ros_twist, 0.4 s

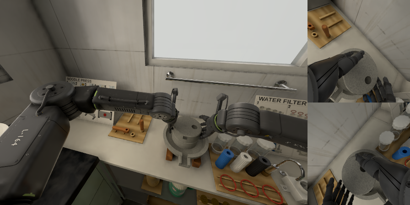R 475 -130 210, 41 80 -44, 34 -58 -74, 36, tips 53 77 71, 29 120 81, 5 131 83, -20 123 80, -40 98 76. L 480 -109 208, 11 -88 -45, -52 -44 73, 37, tips 58 -74 72, 27 -122 79, 5 -124 91, -17 -117 87, -41 -104 69. Base. Camera 142 6 547, 81 7 -58, 8 -100 0

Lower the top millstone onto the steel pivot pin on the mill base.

right_twist: {linear: {x: -0.049, y: -0.117, z: 0.044}, angular: {x: 0.00, y: -0.01, z: 0.06}}
right_gripper: {position: 0.040}
right_thumb: {thumb_x: 0.006, thumb_y: -0.005, thumb_z: 0.002}
right_index: {index_x: 0.001, index_y: 0.004, index_z: -0.006}
right_middle: {middle_x: 0.001, middle_y: 0.012, middle_z: -0.014}
right_ring: {ring_x: -0.001, ring_y: 0.011, ring_z: -0.013}
right_little: {little_x: -0.002, little_y: 0.007, little_z: -0.010}
left_twist: {linear: {x: 0.014, y: 0.086, z: 0.025}, angular: {x: 0.22, y: -0.08, z: -0.20}}
left_gripper: {position: 0.034}
left_thumb: {thumb_x: 0.000, thumb_y: 0.000, thumb_z: 0.000}
left_index: {index_x: 0.005, index_y: 0.008, index_z: 0.012}
left_middle: {middle_x: 0.002, middle_y: -0.026, middle_z: -0.022}
left_ring: {ring_x: -0.006, ring_y: -0.026, ring_z: -0.019}
left_little: {little_x: 0.000, little_y: 0.000, little_z: 0.000}
cmd_vel: {linear: {x: 0.000, y: 0.000}, angular: {z: 0.000}}
